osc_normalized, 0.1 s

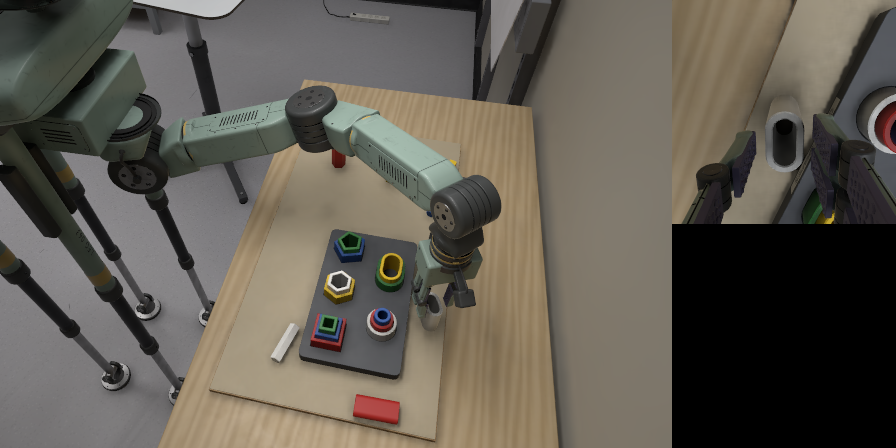R 822 -184 87, 0 0 -100, -94 -35 0, 40. Base. Camera 724 -618 820, -10 61 -79, 98 17 0

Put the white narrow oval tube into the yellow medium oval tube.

[0.002, -0.004, -0.003, 0.000, 0.000, 0.000, 0.33, 0.000, 0.000, 0.000]
